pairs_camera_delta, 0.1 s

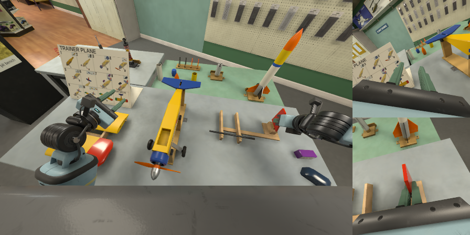R 481 16 556, 14 -4 99, 98 17 -13, 5. L -231 -80 460, 31 -63 71, 68 67 30, 39. Base. Head 0 53. Camera 524, 0 -60 -80

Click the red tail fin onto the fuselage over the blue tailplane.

R: position x=-6 y=-17 z=-18 rotation rx=+0.1 ry=-0.3 rz=+0.0 grip=-5 | L: position x=+0 y=+0 z=+0 | base forward=+0 left=+0 turn_left=+0.0
